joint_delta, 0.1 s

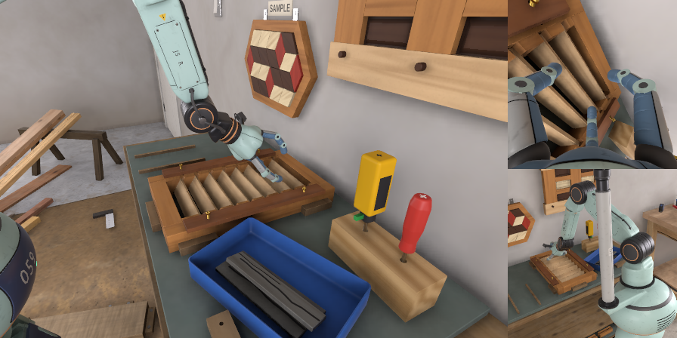R joints -16 48 109 24 -34 47, 623 127 863, 77 -1 -64, 33 -85 40, 84, tips 0 -58 147, 30 17 149, -50 28 147. Torso joints 303. Base. Camera 268 -468 1207, 39 79 -47, 90 -44 0

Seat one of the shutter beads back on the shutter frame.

R510463483485612487504t500507500i515508498m506498500 B500500500
